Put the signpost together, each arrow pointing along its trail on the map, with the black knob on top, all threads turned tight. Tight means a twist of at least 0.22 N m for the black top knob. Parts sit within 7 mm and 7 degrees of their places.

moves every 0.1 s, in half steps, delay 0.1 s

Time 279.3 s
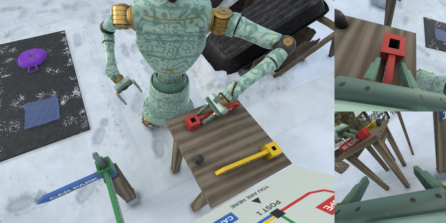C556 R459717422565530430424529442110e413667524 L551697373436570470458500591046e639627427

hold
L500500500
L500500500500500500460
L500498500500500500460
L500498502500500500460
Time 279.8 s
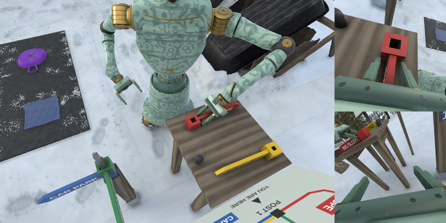C556 R459717422565530430424529442110e413667524 L550698372436571470458500591046e639627426

hold
hold
hold
L500500500500500500484
hold
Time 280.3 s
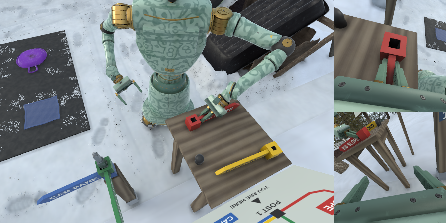C556 R459717422565530430424529442110e413667524 L550698372436571470458500591016e639627426

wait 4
L500468500
L500434500
L500408502e511464518
L500402502e511458518
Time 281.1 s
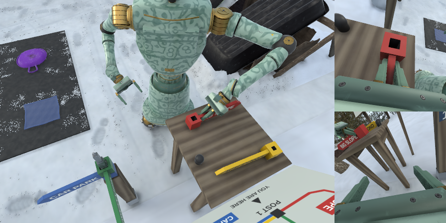C556 R459717422565530430424529442110e413667524 L550694372436571470458500591016e640625428

L500416502
L498442502
L498468500
hold
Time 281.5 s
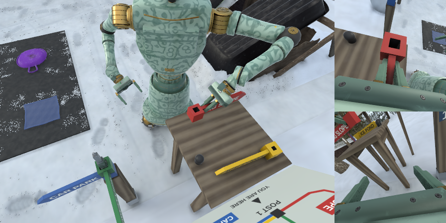C556 R459717422565530430424529442110e413667524 L550675372436571470458500591016e642618431

hold
hold
hold
B500500499
B504504489
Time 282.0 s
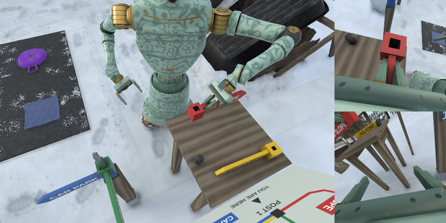C556 R459717422565530430424529442110e413667524 L550674372436570470458500591016e642618431

B511510472
L502500498 B518517455
B521520445
B522521442
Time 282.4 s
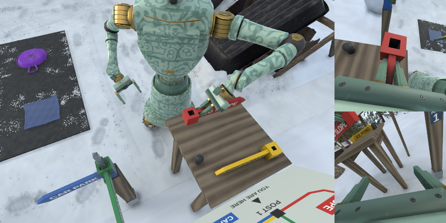C556 R457717422560530426420529447110e419667528 L544674366434570475465500594016e640618417

B520519448
B515515461
B508508480
hold
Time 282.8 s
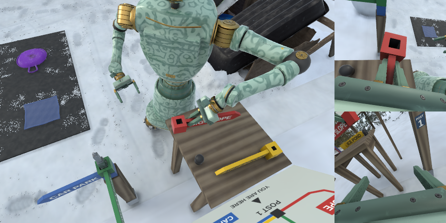C556 R453717422547531417413529461110e432667533 L530674353430571486481500598016e634618390

hold
hold
hold
hold
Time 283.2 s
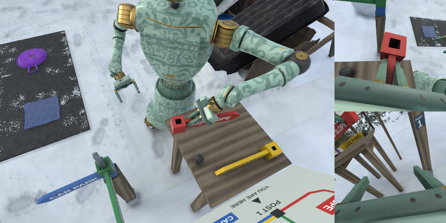C556 R453717423547530417412529461110e433667533 L530673353430570486481500598016e633618388

hold
L482478495500498500500
L459456488500496500500
L441440484500494500500
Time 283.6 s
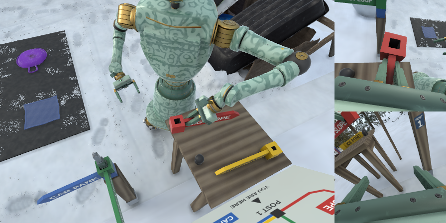C556 R453717423547530417412529461110e433667533 L527670352430570486479500598016e632618387

L429434481498492500500
L423432477498492500500
L419432475500492500500
L415436477500492500500e422458459
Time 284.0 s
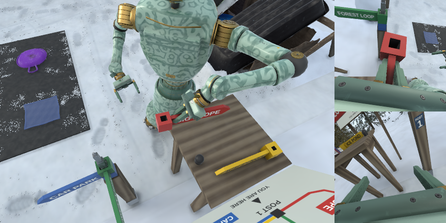C556 R453717423547530417412529461110e433667533 L512657347432571482474500597016e621611378

L413440475498490502500e417454465
L411448473498490502500
L407452474500492502500
L405458474500492500500
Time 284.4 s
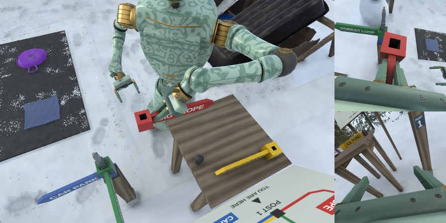C556 R453717423547530417412529461110e433667533 L493645342433570477468500595016e603602370

L405464472498492500500
L403470472498492502500
L407478472500492502500
L417484473498492500500
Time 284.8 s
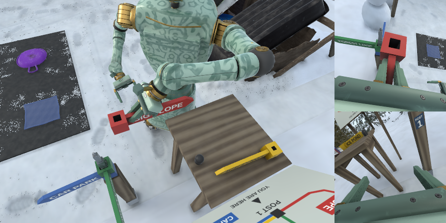C556 R453717423547530417412529461110e433667533 L471638336434570474462500593016e581598366

L429490479498492500500
L445494484
L463498487
L484500493498498500500
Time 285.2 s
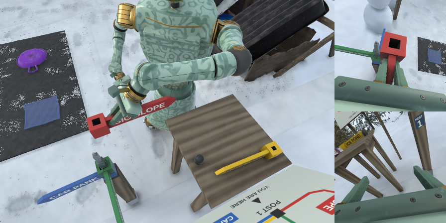C556 R453717423547530417412529461110e433667533 L457636331435570471459500591016e564598367

L496500496
hold
L502498500
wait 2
L502498502
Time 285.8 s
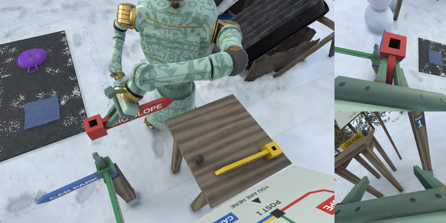C556 R453717423547530417412529461110e433667533 L455637331436570470458501591016e561598367

hold
L502498502
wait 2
L497498476502500500500
L492498452
L490500442502500498500
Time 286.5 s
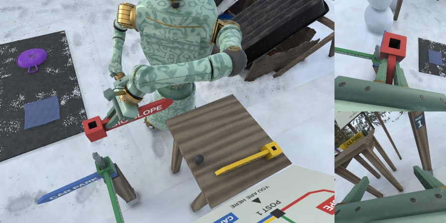C556 R453717423547530417412529461110e433667533 L455637327436571470458500591016e560599367

L490498444
L492500454
L495508464
L495518476500500500500
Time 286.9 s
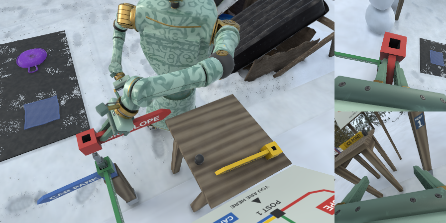C556 R453717423547530417412529461110e433667533 L453637316436571471458500591016e552603368

L497528486
L500540494
L500550500
L500558502
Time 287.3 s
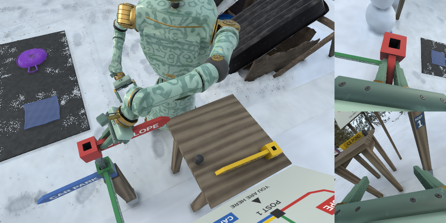C556 R453717423547530417412529461110e433667533 L452644313436571471458500591016e549608368

L502562500
L502556500
L502546502
L502532502
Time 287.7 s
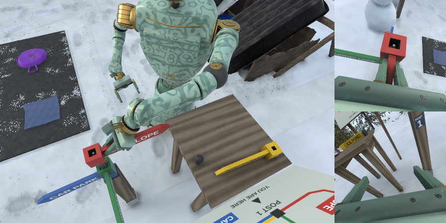C556 R453717423547530417412529461110e433667533 L452658313436571471458500591016e549615367

L502522500500500498500
L500522500
L500526502
L500532502
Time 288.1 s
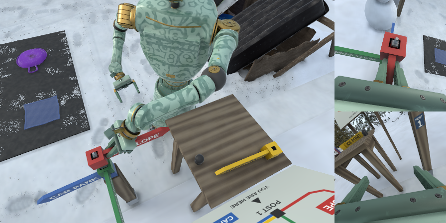C556 R453717423547530417413529461110e433667533 L452664313437572471458500591016e549618367

L500538500
L500538502
L500534502
L500528500
